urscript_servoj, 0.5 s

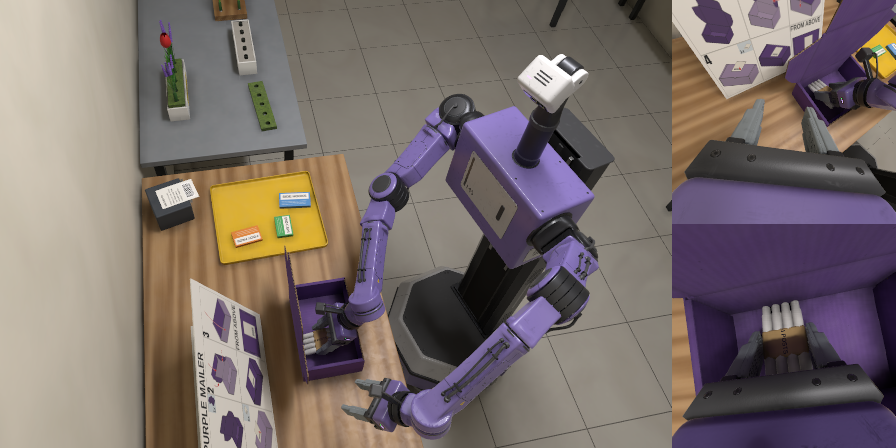R joints 63 -12 107 49 -4 94 47, 634 77 824, 52 -14 -84, -26 -97 0, 60. L joints 135 23 -4 75 60 -61 95, 659 306 1018, 43 -60 -67, -81 -59 0, 54. Torso joints 727. Base. Camera 920 613 2274, -28 -49 -83, -90 43 5
servoj([1.1081, -0.2015, 1.8633, 0.8508, -0.0631, 1.6477, 0.8198]) # right
rq_move(93) # right
servoj([2.3633, 0.4097, -0.0734, 1.3089, 1.0391, -1.0648, 1.6590]) # left
rq_move(109) # left
set_torso([0.727])
set_base([0.000, 0.000, 0.0000])

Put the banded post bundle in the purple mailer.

servoj([1.0800, -0.2312, 1.8795, 0.7661, -0.0376, 1.5704, 0.8260]) # right
rq_move(54) # right
servoj([2.3625, 0.4097, -0.0729, 1.3074, 1.0392, -1.0661, 1.6601]) # left
set_base([0.000, 0.000, -0.0001])
